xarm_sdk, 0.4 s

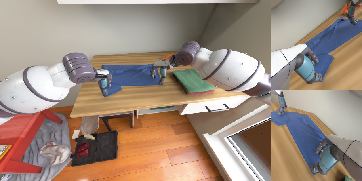R 756 -148 831, 3 2 -100, 83 55 4, 44, tips 21 26 153, 30 90 155, 6 91 154. L 658 178 833, 3 1 -100, -100 0 -3, 44, tips 21 -26 154, 30 -91 155, 6 -91 155. Base. Head 0 46. Camera 258 0 1229, 69 0 -72, 0 -100 0
right.set_servo_cartesian([756.5, -148.1, 831.0, 177.9, -0.1, 123.4])
right.set_gripper_position(314)
right.move_thumb(21.2, 25.9, 153.0)
right.move_index(29.5, 89.8, 154.6)
right.move_middle(5.7, 90.6, 154.4)
left.set_servo_cartesian([658.3, 178.1, 833.2, -178.3, 0.3, -89.8])
left.set_gripper_position(315)
left.move_thumb(21.2, -26.1, 153.5)
left.move_index(29.9, -90.6, 155.0)
left.move_middle(6.2, -90.7, 154.8)
base.move(0.0, 0.0, 0.0)
head.move(0.0, 46.1)

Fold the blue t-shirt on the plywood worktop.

right.set_servo_cartesian([756.1, -149.9, 819.2, 178.0, -0.7, 123.9])
right.set_gripper_position(311)
right.move_thumb(21.5, 26.2, 153.0)
right.move_index(29.6, 89.3, 154.9)
right.move_middle(5.6, 91.2, 154.5)
left.set_servo_cartesian([662.3, 178.1, 822.5, -178.3, 0.3, -89.8])
left.set_gripper_position(314)
left.move_thumb(21.1, -26.1, 153.5)
left.move_index(29.9, -90.5, 155.0)
left.move_middle(6.2, -90.6, 154.9)
